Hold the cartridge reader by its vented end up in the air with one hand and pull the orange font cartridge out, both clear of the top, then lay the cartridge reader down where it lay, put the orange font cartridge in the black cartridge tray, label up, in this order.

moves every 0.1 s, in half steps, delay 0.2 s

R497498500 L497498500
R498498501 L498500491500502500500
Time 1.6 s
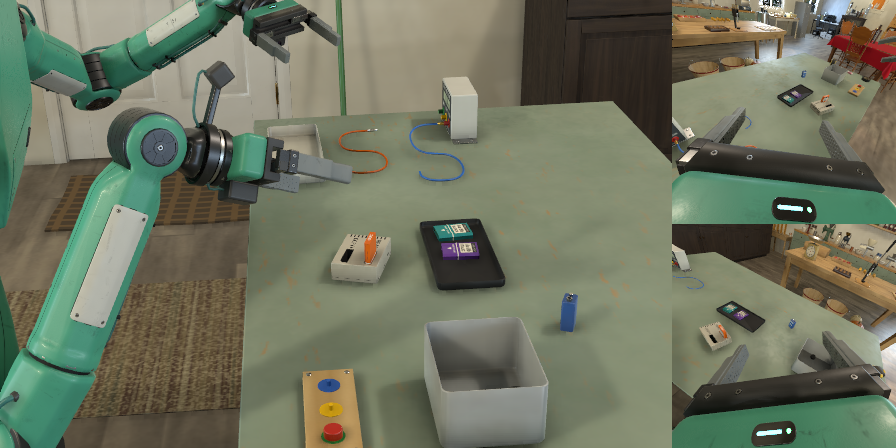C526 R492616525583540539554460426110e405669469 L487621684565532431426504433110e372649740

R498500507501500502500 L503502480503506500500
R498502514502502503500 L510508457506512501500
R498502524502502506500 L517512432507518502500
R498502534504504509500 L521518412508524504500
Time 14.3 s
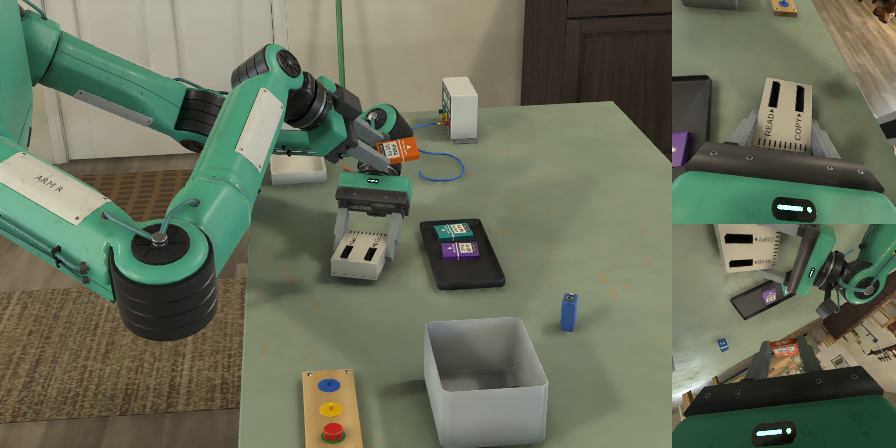C526 R512630582567564538475471592039e452618474 L504677591478564426404499527070e435650678

L498500501
R500498503500500500500
hold
hold
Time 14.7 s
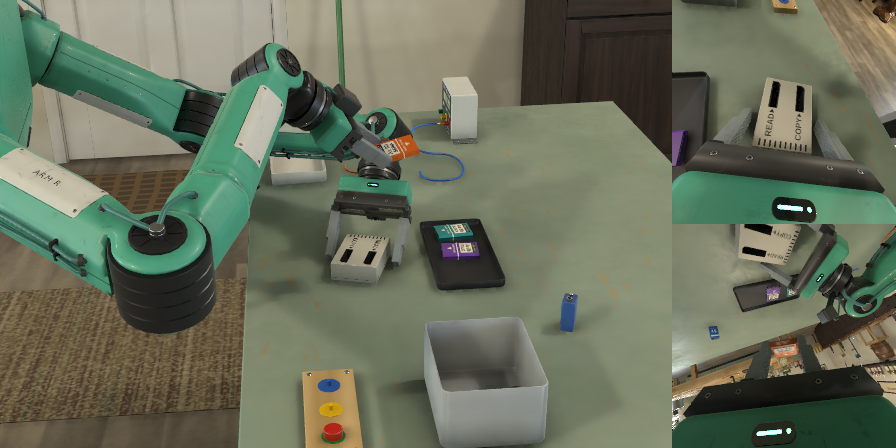C526 R512630582567564538471475593039e452617474 L504677591478564426404499528093e435650678

hold
R507502502497502500500 L498486504
R518508501496504501500 L499470508
R540522503491506502500 L499442516500496500500e504488512
R555536503488510501500 L492422523500490500500
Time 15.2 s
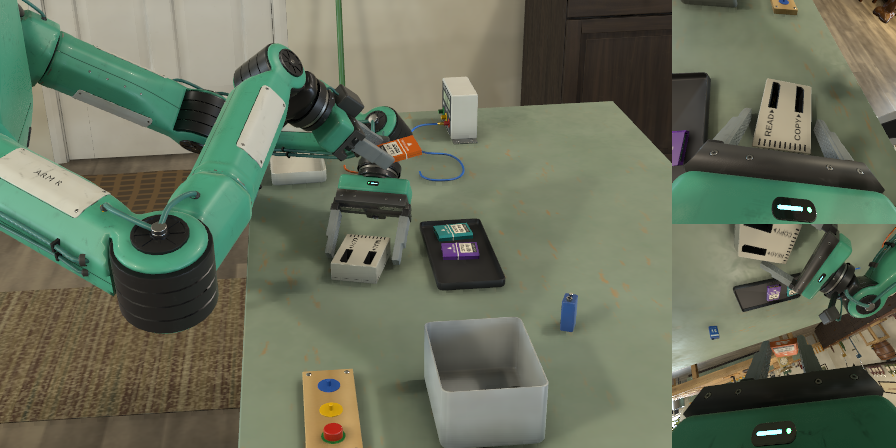C526 R514631582567565536472477593039e453617475 L504675591478564426404499527094e436650679

R562554503484514502500 L472418529499480498500
R561568501482516503500 L451428535499468498500
R550582500482516503500 L435442537500462500500
R539590498484516502500 L431450535498462501500
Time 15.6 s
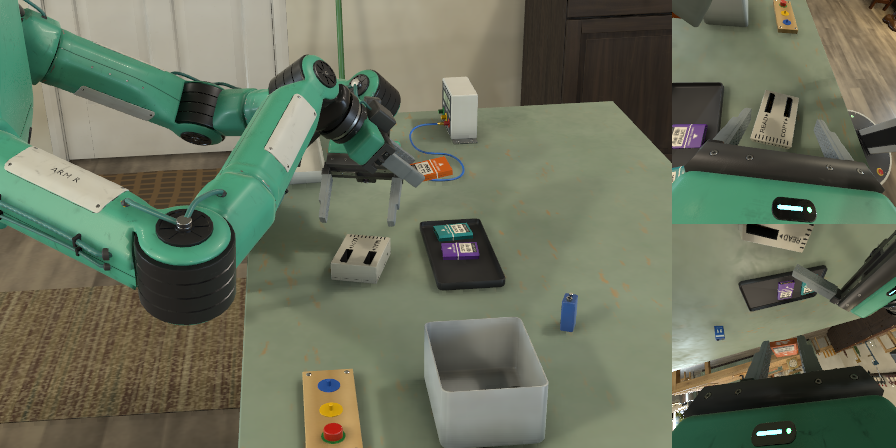C526 R528644582568570522482487598039e457619483 L498658598493564424400500510094e431650691

R526590495484514502500 L437462530498468501500
R515584496484512502500 L448470524498474501500
R508568497488510501500 L465478517500484500500
R502554499 L476486511500490500500
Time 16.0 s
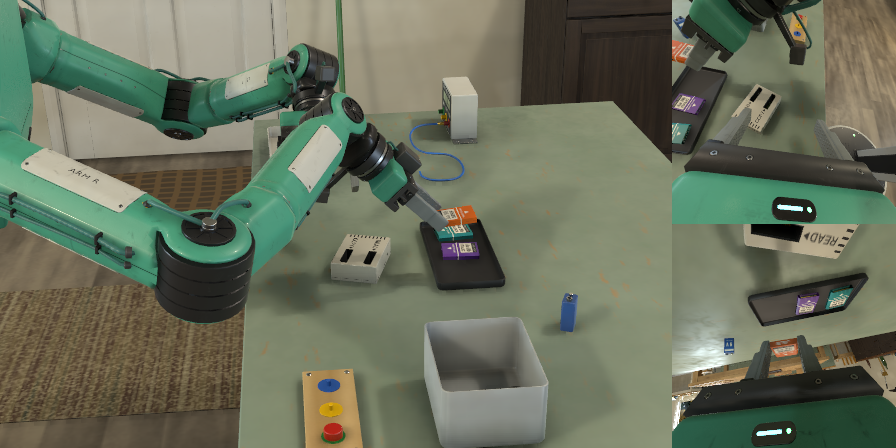C526 R534661582568573508491497600039e460625491 L487651603508564424401500489094e421653705

R499538498498502501500 L488492504
R499522498
hold
hold
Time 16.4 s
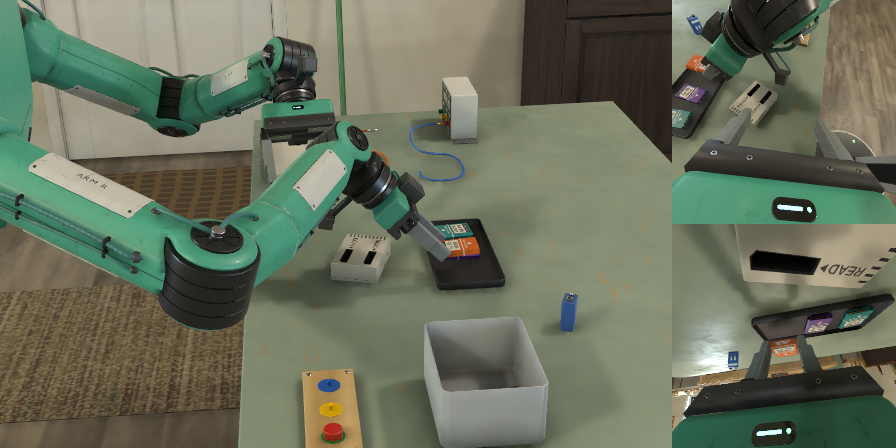C526 R534670581568573505494500600039e460628493 L484650605512564424401500484094e419653708

hold
R497498500
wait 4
R499498498 L499498498
hold
hold
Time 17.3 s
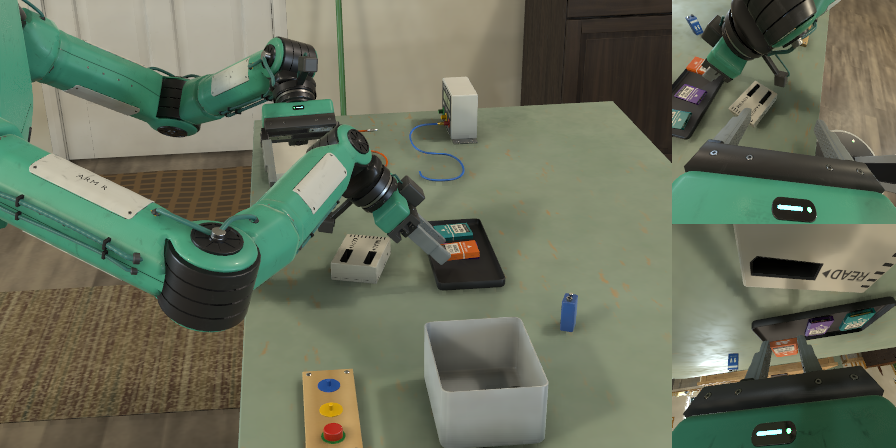C526 R534670581568573505494499600039e460629493 L484650605511564424401500485094e419653708

hold
R501504502500500503500
R506512501499500508500
R506520501498500511500e504510515
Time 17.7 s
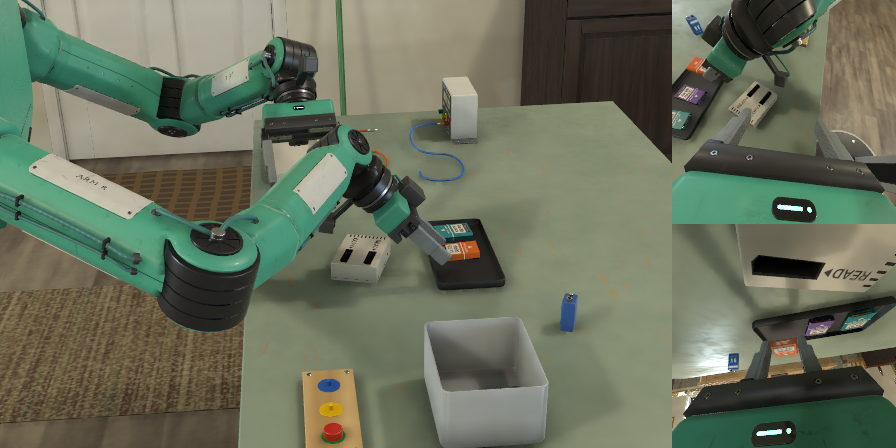C526 R535671581567574505494500600039e460629493 L484650604511564424401500485094e419653708

R503522500498500511500
R500522500499500508500
R499518498499500506500 L497498500
R497514500
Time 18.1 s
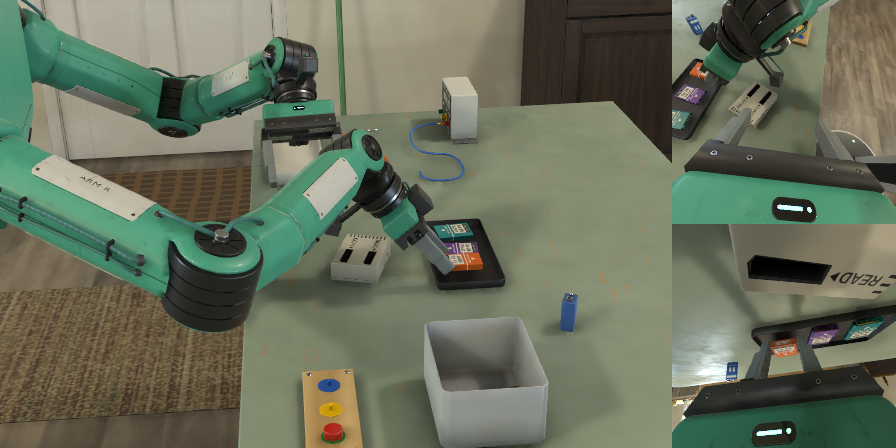C526 R536675581562579504494500600039e460630495 L484650604511564424401499485094e419653708

R497508500
hold
hold
R500498500
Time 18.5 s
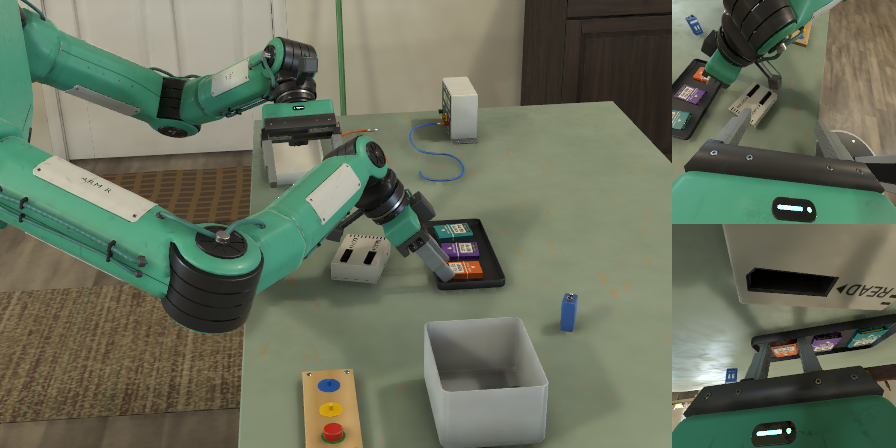C526 R535678581561580504494500600039e460631496 L484650604511564424401500485094e419653708

hold
R498498501500500500510
R497498500
hold
hold
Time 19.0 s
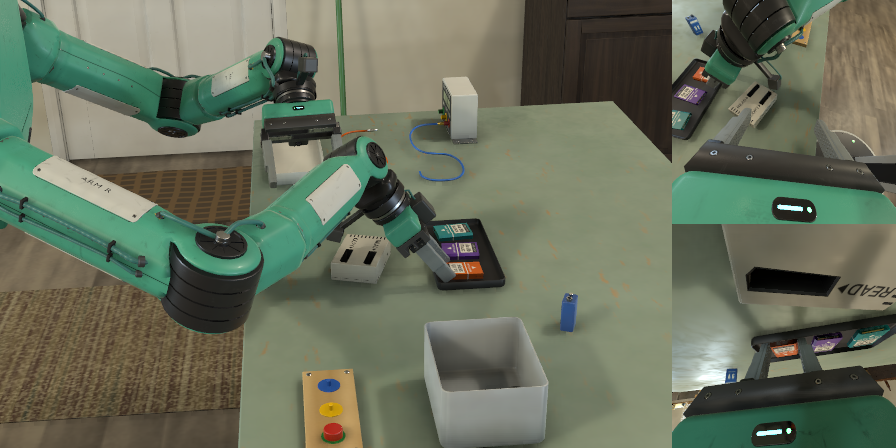C526 R536678581560580504494500600049e460631496 L484650604511564424401500485094e419653708

R497496500
R496490501
R493480500
R489462498
